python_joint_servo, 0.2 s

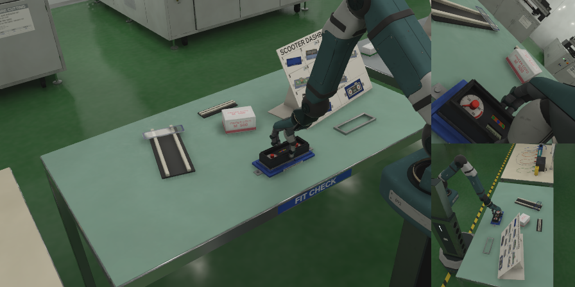R joints 88 40 122 -19 0, 90 -504 44, 0 1 -100, 3 -100 -1, 50, tips 15 13 124, 23 78 125, 6 79 125. Torso joints 661. Base. Camera 833 430 871, -39 -73 -56, -86 51 -7
arm.servo_j([1.541, 0.706, 2.123, -0.324, -0.005])
arm.gripper.move(0.050)
arm.move_thumb(0.015, 0.013, 0.124)
arm.move_index(0.023, 0.078, 0.125)
arm.move_middle(0.006, 0.079, 0.125)
torso.move(0.661)
base.move(0.000, 0.000, 0.000)

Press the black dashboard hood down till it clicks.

arm.servo_j([1.539, 0.705, 2.125, -0.323, -0.004])
arm.gripper.move(0.035)
arm.move_thumb(0.018, 0.045, 0.116)
arm.move_index(0.022, 0.062, 0.122)
arm.move_middle(0.006, 0.063, 0.121)
